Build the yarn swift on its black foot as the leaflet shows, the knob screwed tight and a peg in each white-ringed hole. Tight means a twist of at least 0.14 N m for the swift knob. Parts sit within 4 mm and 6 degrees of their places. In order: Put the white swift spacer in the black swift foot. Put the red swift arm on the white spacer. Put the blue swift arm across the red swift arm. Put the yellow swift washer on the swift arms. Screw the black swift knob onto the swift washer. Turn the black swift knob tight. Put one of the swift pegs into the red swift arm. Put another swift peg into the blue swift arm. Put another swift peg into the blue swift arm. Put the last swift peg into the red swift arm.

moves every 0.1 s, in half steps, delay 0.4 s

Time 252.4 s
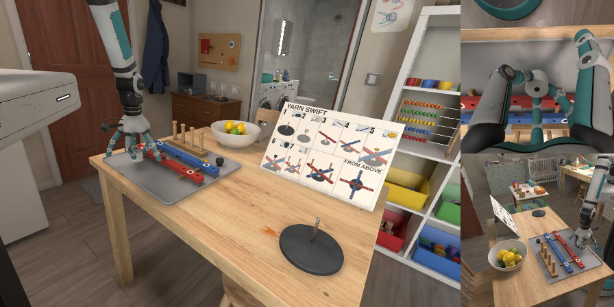C524 R416587441500600500508500600032t500476646i591471644m514519646r486519646l407470643e408434393

R589478441500506500500r509490493l499500499
R589478441499506498500
R586478441497506499500
R587478442499504498500l502500500
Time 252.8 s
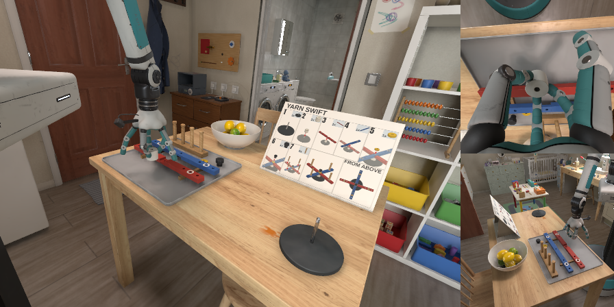C524 R437580427500600500512500599032t500476646i589471645m514519646r486519646l410471645e421426382

R590478443499504498500
R589478441499506498500
R589478441499506498500
R586478441499506498500
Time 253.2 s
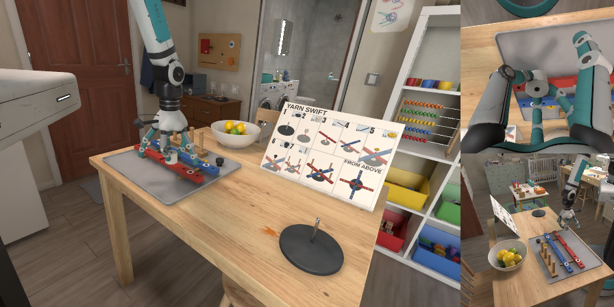C524 R457575415500600500517500599032t500476646i589471645m514519646r486519646l409471644e431423373

R587478442499506498500
R587478442499506498500
R589478441500506500500
R589478441500506500500
